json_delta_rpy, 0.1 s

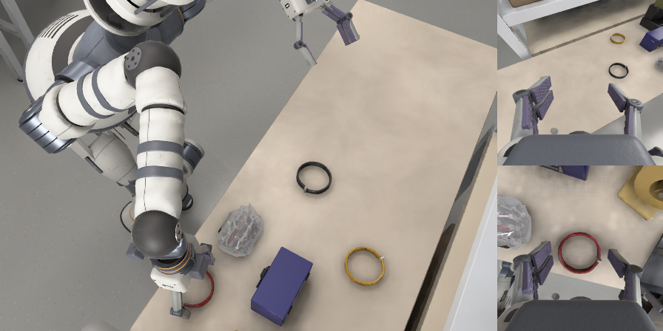R 462 -330 784, 13 5 -99, 26 -96 -1, 94. L 469 197 932, 75 -31 -58, -42 -90 -7, 94. Camera 671 -500 1616, -26 46 -85, 86 50 1

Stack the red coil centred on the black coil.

{"right": {"position": {"x": 0.0, "y": 0.0, "z": -1.6}}}
